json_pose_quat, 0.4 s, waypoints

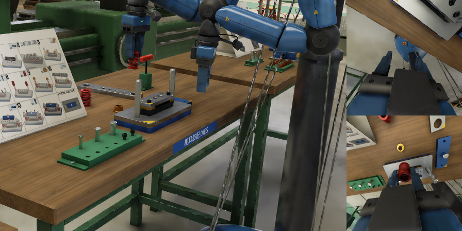R 487 -7 204, 3 2 -100, -56 -83 -3, 35. L 268 144 150, 2 -1 -100, -20 -98 1, 65. Base. Camera 420 1655 529, -4 -95 -30, -100 2 7
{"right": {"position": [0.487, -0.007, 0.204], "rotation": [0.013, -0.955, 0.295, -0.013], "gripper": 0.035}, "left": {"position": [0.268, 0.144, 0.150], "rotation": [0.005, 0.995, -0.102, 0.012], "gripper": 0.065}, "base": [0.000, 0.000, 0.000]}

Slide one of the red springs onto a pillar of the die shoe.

{"right": {"position": [0.466, 0.101, 0.236], "rotation": [0.010, -0.989, 0.146, -0.008], "gripper": 0.000}, "left": {"position": [0.267, 0.143, 0.150]}}
